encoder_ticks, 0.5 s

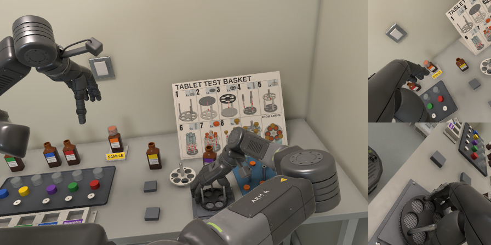R joints 89 55 -107 76 131 -64 -88, 483 -298 25, 2 -2 -100, -6 100 -2, 89, tips 15 -4 124, 21 99 124, 4 99 125, -12 94 122, -28 95 107. L joints 112 11 -64 92 73 -113 74, 438 -12 407, 0 0 -100, -100 0 0, 96, tips 15 12 123, 21 -106 124, 4 -106 125, -13 -107 122, -28 -104 102. Torso joints 304. Base. Camera -198 -300 721, 85 8 -51, 2 -99 -11
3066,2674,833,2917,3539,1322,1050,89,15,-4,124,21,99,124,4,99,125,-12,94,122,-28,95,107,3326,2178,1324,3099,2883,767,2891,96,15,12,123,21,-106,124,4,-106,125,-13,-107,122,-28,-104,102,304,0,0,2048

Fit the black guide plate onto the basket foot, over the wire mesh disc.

3066,2675,833,2918,3539,1323,1050,93,15,-7,124,21,102,124,4,102,125,-12,97,122,-28,97,106,3326,2178,1323,3099,2883,767,2891,96,15,12,123,21,-106,124,4,-106,125,-13,-107,122,-28,-104,102,304,0,0,2048
